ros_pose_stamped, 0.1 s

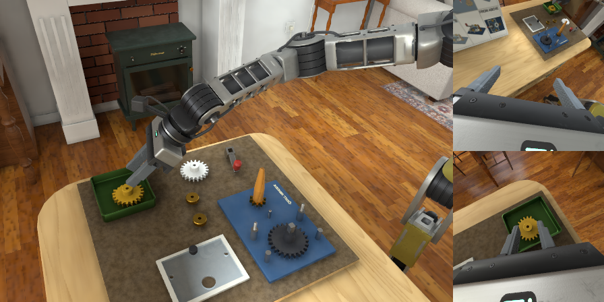R 596 -566 77, 56 -37 -74, -54 -84 1, 35. L 354 79 256, 41 -62 -67, -85 -52 -4, 110. Base. Camera 854 -58 601, -55 -53 -64, -72 69 4
right_pose: {position: {x: 0.5957, y: -0.5661, z: 0.0772}, orientation: {x: 0.895, y: -0.261, z: 0.345, w: 0.105}}
right_gripper: {position: 0.0354}
left_pose: {position: {x: 0.3539, y: 0.0786, z: 0.2555}, orientation: {x: 0.792, y: -0.455, z: 0.364, w: 0.184}}
left_gripper: {position: 0.1100}
base: {forward: 0.0000, left: 0.0000, turn_left: 0.000}

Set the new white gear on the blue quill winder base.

right_pose: {position: {x: 0.5545, y: -0.5564, z: 0.0823}, orientation: {x: 0.892, y: -0.278, z: 0.340, w: 0.108}}
left_pose: {position: {x: 0.3538, y: 0.0786, z: 0.2559}, orientation: {x: 0.792, y: -0.455, z: 0.364, w: 0.184}}
base: {forward: -0.0001, left: 0.0000, turn_left: 0.000}
